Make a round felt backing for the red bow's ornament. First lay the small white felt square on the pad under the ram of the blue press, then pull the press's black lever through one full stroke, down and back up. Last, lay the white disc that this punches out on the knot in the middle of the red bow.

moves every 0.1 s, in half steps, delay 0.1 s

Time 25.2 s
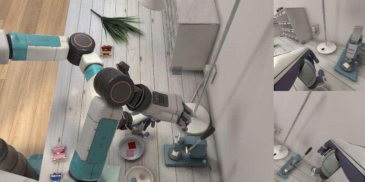C557 R527671341521598501598479502050t515515622i521580623m504580623r487581619l472582606e460681285 L521753367543587476450501414010t518473604i518432606m506464587r491468578l482468570e453711430

L544534440496480494500e506512399
L544540471497490497500
L538536492
L528524501
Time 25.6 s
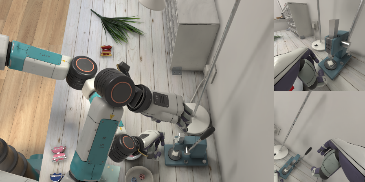C557 R527671341521598501598479502050t515515622i521580623m504580623r487581619l472582606e460681285 L532761353551584481464500407010t518473604i518432606m506464587r491468578l482468570e455714407

R500500500 L516514502
R499500497 L504504500
hold
R498498499
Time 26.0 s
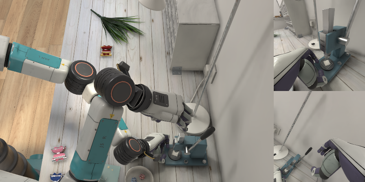C557 R527671341521598501598479502050t515515622i521580623m504580623r487581619l472582606e460681285 L536764353551584480464500407010t518473604i518432606m506464587r491468578l482468570e454715404

L501500503
L512502503501498498500
R499498502 L524504503499498497500
R498498499 L530504499497500497500
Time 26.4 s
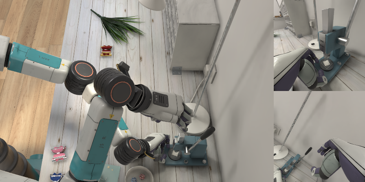C557 R527671341521598501598479502050t515515622i521580623m504580623r487581619l472582606e460681285 L537764353551584481465500406010t518473604i518432606m506464587r491468578l482468570e454715403

L528502501
L527502502500502496500
R502500501 L524506503
R501500503 L514508503
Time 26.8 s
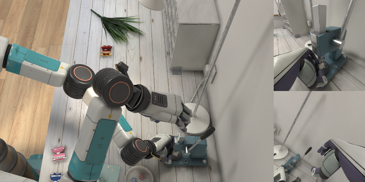C557 R527671340521598501598479502050t515515622i521580623m504580623r487581619l472582606e459681285 L543765353553582479464500407010t518473604i518432606m506464587r491468578l482468570e454715399

L504508502
hold
L498504499t499500500
L497504497t500498500i500501500
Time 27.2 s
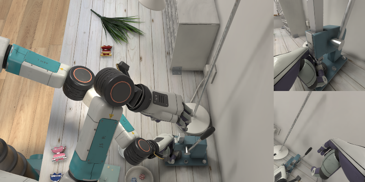C557 R527671341521598501598479502050t515515622i521580623m504580623r487581619l472582606e460681286 L545767354554582479464500407009t518473604i518433605m506464587r491468578l482468570e454715398

Lt500495500i500504500
L498504499
Lt500496500i500504500
Li500504500
